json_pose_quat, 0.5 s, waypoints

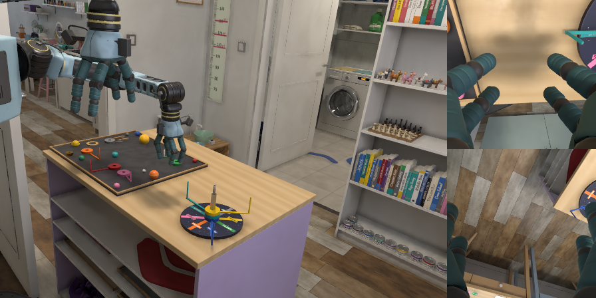R 562 -92 1219, 0 0 -100, 0 100 0, 112, tips 19 -66 131, 19 66 131, -19 66 131, -19 -66 131. L 505 343 932, 2 1 -100, 87 -49 1, 46, tips 19 31 131, 19 -31 131, -19 -31 131, -19 31 131. Base. Camera 979 -692 1400, -25 90 -35, 95 30 9
{"right": {"position": [0.562, -0.092, 1.219], "rotation": [0.002, 0.000, -1.000, 0.001], "gripper": 0.112, "thumb": [0.019, -0.066, 0.131], "index": [0.019, 0.066, 0.131], "middle": [-0.019, 0.066, 0.131], "ring": [-0.019, -0.066, 0.131]}, "left": {"position": [0.505, 0.343, 0.932], "rotation": [0.001, 0.863, 0.505, 0.010], "gripper": 0.046, "thumb": [0.019, 0.031, 0.131], "index": [0.019, -0.031, 0.131], "middle": [-0.019, -0.031, 0.131], "ring": [-0.019, 0.031, 0.131]}, "base": [0.000, 0.000, 0.000]}

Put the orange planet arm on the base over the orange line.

{"right": {"position": [0.562, -0.093, 1.219], "rotation": [0.001, 0.000, -1.000, 0.001]}, "left": {"position": [0.333, 0.410, 0.908], "rotation": [-0.001, 0.682, 0.732, 0.003], "ring": [-0.019, 0.031, 0.132]}}
